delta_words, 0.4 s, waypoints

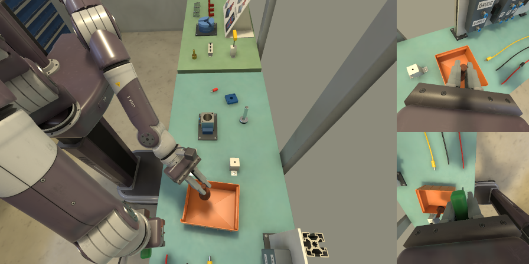R -142 508 25, 0 100 0, -100 0 -10, 24. L -18 568 159, 60 65 -48, -63 1 -78, 15. Base. Camera 1602, -5 85 53, 100 6 0

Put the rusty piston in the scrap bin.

R right 0 tipaway 0 close 24 L left 11 down 40 near 2 tipaway 0 close 15 B499500500
